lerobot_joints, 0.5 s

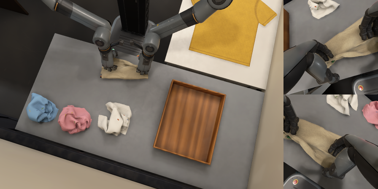R joints 53 24 -97 91 36 -57 96, 424 74 37, -39 10 -92, 92 9 -38, 49, tips 17 14 123, 27 80 124, 6 79 124, -16 80 121. L joints 41 71 -97 114 25 -39 103, 397 215 45, -34 -24 -91, -90 -17 39, 50, tips 17 -13 124, 27 -80 125, 6 -80 125, -16 -80 121. Torso joints 820. Base. Camera 787 349 1165, -19 -6 -98, -30 95 0
{"right_j1.pos": 53.3, "right_j2.pos": 23.8, "right_j3.pos": -96.9, "right_j4.pos": 90.6, "right_j5.pos": 36.4, "right_j6.pos": -56.6, "right_j7.pos": 95.9, "right_grip.pos": 52, "right_thumb_x.pos": 16.9, "right_thumb_y.pos": 13.5, "right_thumb_z.pos": 123.4, "right_index_x.pos": 26.5, "right_index_y.pos": 79.6, "right_index_z.pos": 124.4, "right_middle_x.pos": 5.6, "right_middle_y.pos": 79.3, "right_middle_z.pos": 124.0, "right_ring_x.pos": -15.5, "right_ring_y.pos": 79.7, "right_ring_z.pos": 121.3, "left_j1.pos": 41.3, "left_j2.pos": 71.1, "left_j3.pos": -97.4, "left_j4.pos": 114.1, "left_j5.pos": 25.2, "left_j6.pos": -38.7, "left_j7.pos": 102.6, "left_grip.pos": 52, "left_thumb_x.pos": 16.7, "left_thumb_y.pos": -13.3, "left_thumb_z.pos": 123.6, "left_index_x.pos": 26.6, "left_index_y.pos": -79.9, "left_index_z.pos": 124.6, "left_middle_x.pos": 5.6, "left_middle_y.pos": -80.3, "left_middle_z.pos": 124.6, "left_ring_x.pos": -15.6, "left_ring_y.pos": -80.4, "left_ring_z.pos": 120.9, "t1.pos": 819.5, "forward.pos": 0.0, "left.pos": 0.0, "turn_left.pos": 0.0}

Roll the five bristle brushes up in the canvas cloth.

{"right_j1.pos": 51.7, "right_j2.pos": 24.5, "right_j3.pos": -98.8, "right_j4.pos": 94.2, "right_j5.pos": 32.0, "right_j6.pos": -58.3, "right_j7.pos": 100.1, "right_grip.pos": 53, "right_thumb_x.pos": 17.0, "right_thumb_y.pos": 13.5, "right_thumb_z.pos": 123.4, "right_index_x.pos": 26.3, "right_index_y.pos": 79.8, "right_index_z.pos": 124.5, "right_middle_x.pos": 5.6, "right_middle_y.pos": 82.6, "right_middle_z.pos": 124.9, "right_ring_x.pos": -15.6, "right_ring_y.pos": 79.8, "right_ring_z.pos": 121.3, "left_j1.pos": 36.9, "left_j2.pos": 71.2, "left_j3.pos": -96.5, "left_j4.pos": 114.4, "left_j5.pos": 18.0, "left_j6.pos": -38.9, "left_j7.pos": 106.2, "left_grip.pos": 52, "left_thumb_x.pos": 16.9, "left_thumb_y.pos": -13.2, "left_thumb_z.pos": 123.6, "left_index_x.pos": 26.3, "left_index_y.pos": -79.5, "left_index_z.pos": 124.6, "left_middle_x.pos": 5.6, "left_middle_y.pos": -79.6, "left_middle_z.pos": 124.5, "left_ring_x.pos": -15.6, "left_ring_y.pos": -80.6, "left_ring_z.pos": 120.9, "t1.pos": 819.8, "forward.pos": -0.1, "left.pos": 0.0, "turn_left.pos": 0.0}
